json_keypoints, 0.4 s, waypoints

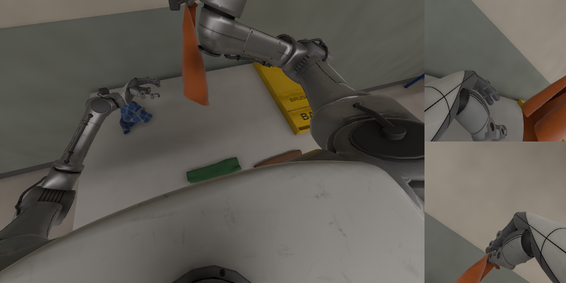R 631 -120 1285, 64 4 -76, 77 0 64, 0, tips 17 42 135, 26 52 135, 6 52 136, -11 47 60. L 656 66 992, -16 -95 -26, -99 16 0, 49, tips 13 -18 134, 25 -83 136, 6 -84 135, -11 -44 71. Base. Camera 115 -19 1461, 41 -14 -90, -31 -95 0
{"right": {"points": [554.1, -124.7, 1376.9, 623.6, -119.9, 1278.7, 638.9, -119.9, 1291.6], "thumb": [17.0, 41.7, 135.4], "index": [25.9, 52.4, 135.2], "middle": [5.6, 51.7, 135.5], "ring": [-10.9, 46.7, 60.5]}, "left": {"points": [674.8, 180.8, 1022.8, 621.6, 72.1, 991.8, 690.0, 60.7, 991.9], "thumb": [13.2, -17.9, 134.1], "index": [25.2, -83.4, 135.7], "middle": [6.5, -83.6, 135.2], "ring": [-10.8, -43.5, 71.4]}, "base": [0.0, 0.0, 0.000]}

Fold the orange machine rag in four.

{"right": {"points": [554.4, -117.8, 1375.8, 623.9, -113.0, 1277.6, 639.2, -112.9, 1290.5], "thumb": [19.7, 63.4, 127.7], "index": [22.5, 42.7, 131.3], "middle": [5.4, 42.6, 130.3], "ring": [-10.9, 46.8, 60.5]}, "left": {"points": [671.2, 187.2, 1025.8, 618.4, 79.3, 991.7, 686.6, 67.9, 992.0], "thumb": [13.1, -18.1, 134.1], "ring": [-10.8, -43.0, 71.0]}, "base": [0.0, 0.1, 0.000]}
